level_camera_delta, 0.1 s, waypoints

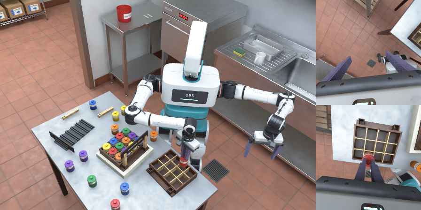R 198 1256 902, 0 100 -1, -66 0 75, 17. L 574 1157 847, 0 100 0, -100 0 9, 128. Base. Camera 1406, 3 69 72, 100 -4 0

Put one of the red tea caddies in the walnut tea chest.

R503523503500500500483 L500500500500499500500 B500500501
